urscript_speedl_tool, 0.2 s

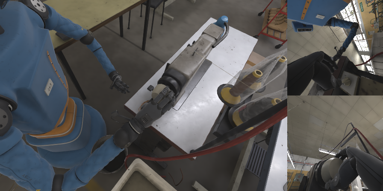R 113 476 287, 55 15 82, 44 -89 -13, 71, tips 17 4 124, 28 91 125, 6 92 125, -16 85 121. L -41 766 480, 79 0 -62, 37 80 47, 30, tips 16 -24 124, 26 -70 125, 6 -70 125, -15 -70 121. Camera 1442, 8 86 51, 100 -9 0

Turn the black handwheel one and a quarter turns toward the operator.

speedl(in_tool([0.000, -0.005, -0.029, 0.00, 0.00, 0.00]), a=5) # right
rq_move(63) # right
set_thumb([-0.005, -0.047, 0.000]) # right
set_index([0.003, 0.028, -0.002]) # right
set_middle([0.000, 0.017, 0.000]) # right
set_ring([0.001, 0.008, 0.000]) # right
speedl(in_tool([0.000, 0.000, 0.000, 0.00, 0.00, 0.00]), a=5) # left
rq_move(175) # left
set_thumb([0.000, 0.000, 0.000]) # left
set_index([0.000, 0.000, 0.000]) # left
set_middle([0.000, 0.000, 0.000]) # left
set_ring([0.000, 0.000, 0.000]) # left
